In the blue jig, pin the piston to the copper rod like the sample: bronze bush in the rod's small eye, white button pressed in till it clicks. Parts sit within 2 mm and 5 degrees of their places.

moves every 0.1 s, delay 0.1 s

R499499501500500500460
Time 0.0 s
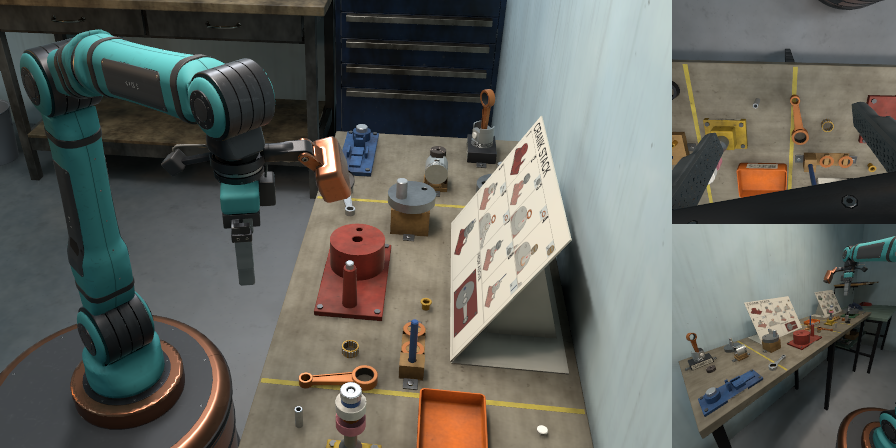C533 R470641453500600500489500599110

R505503505500506500460
R513510511500515500460
R525518520500527500460
R535525526500537500471
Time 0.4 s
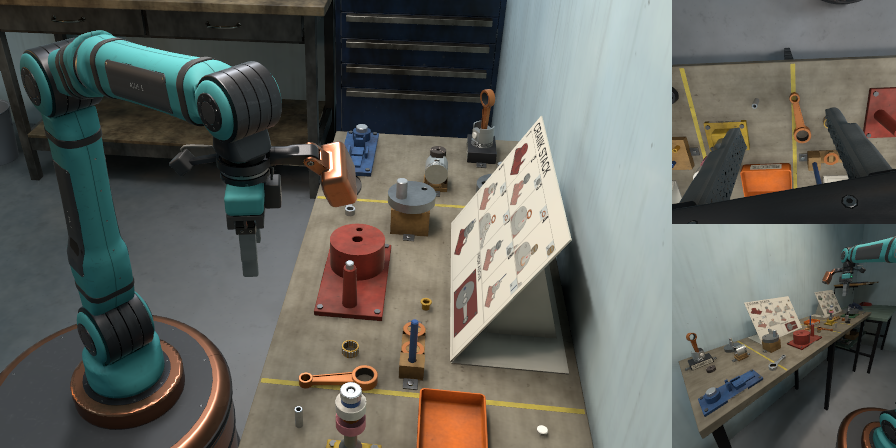C533 R473644455500600500499500600059

R542530531500544499500
R544533533500548499500
R545534535500549499500
R545534535500549499500
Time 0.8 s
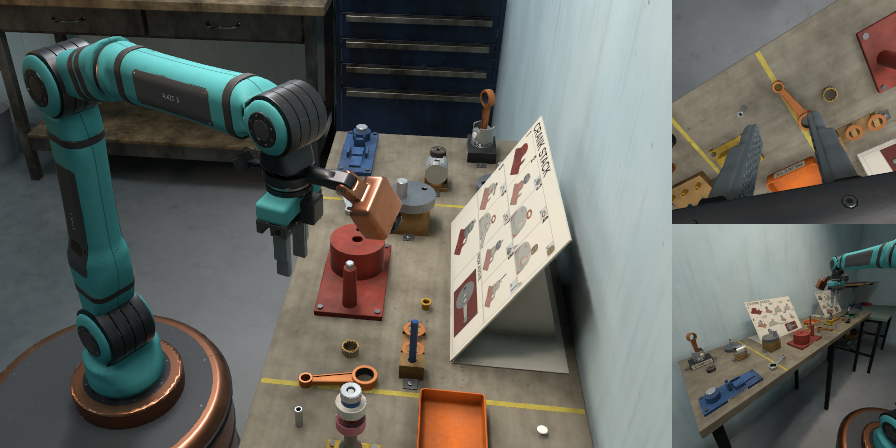C533 R485653463500600500541500591040

R546534535500549500500
R546533534500550500500
R546534534500550499500
R546534534500549499500
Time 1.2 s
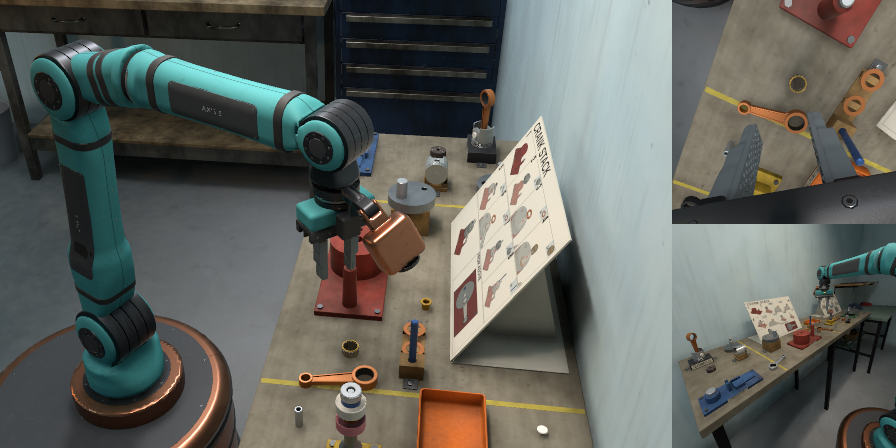C533 R503666476499600500588500547040

R546533535500549499500
R546534534500549500500
R546534534500550500500
R546534534500550500500
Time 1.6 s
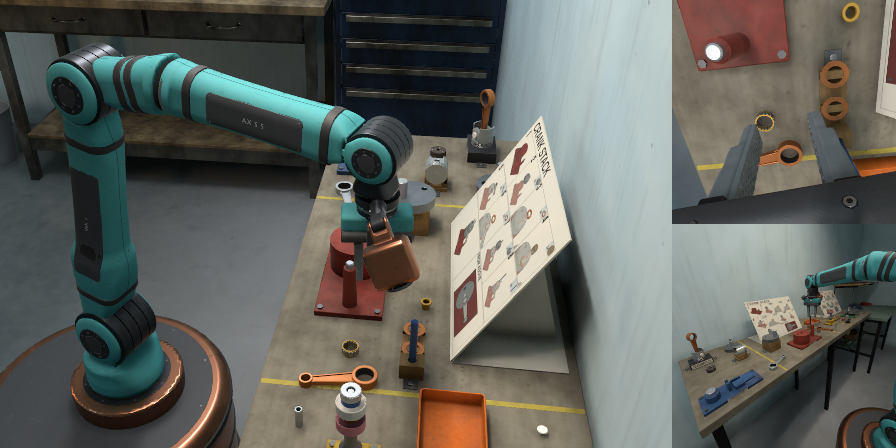C533 R517677486500600500600500498040

R545533534500549499500
R544532533500547499500
R539528529500542499500
R532523524501534500500
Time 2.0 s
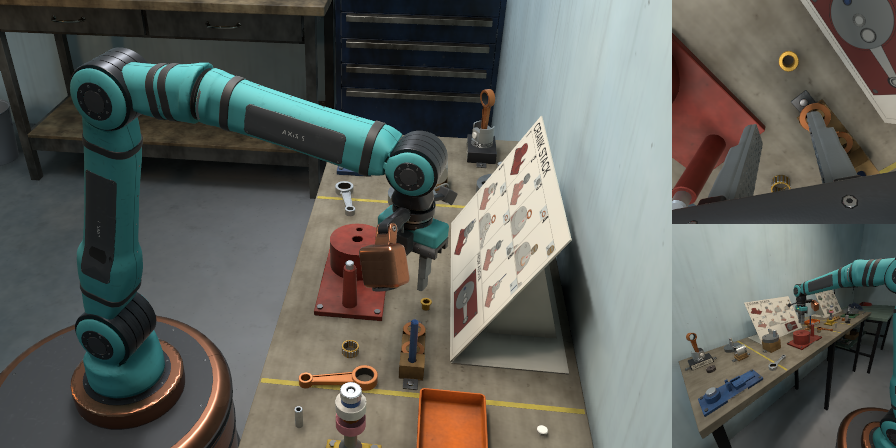C533 R534690498500600499578500438040

R520515516501523500500
R510507509
hold
hold
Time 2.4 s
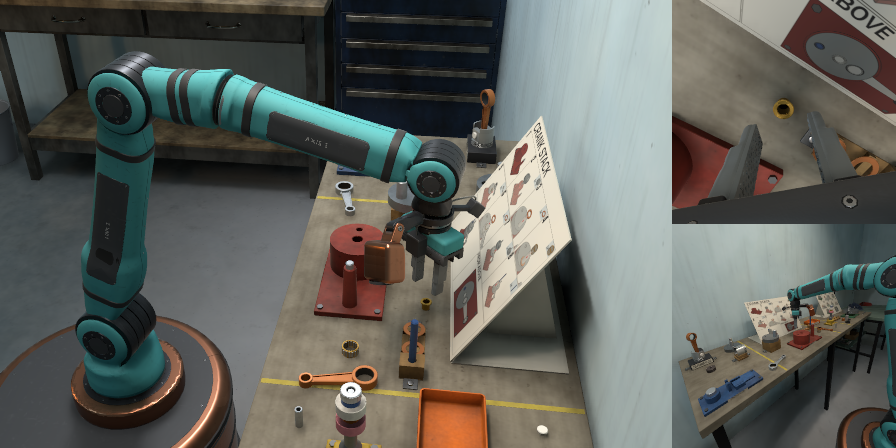C533 R542695503500600500560500420040

hold
hold
hold
R498498501
R498497501
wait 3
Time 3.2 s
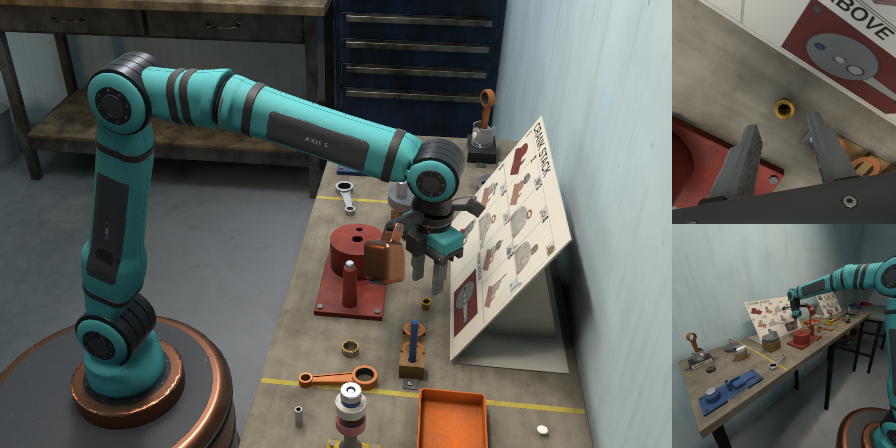C533 R542695504500600500560500420040

R499510501
R499521501
R499529501
R499527501
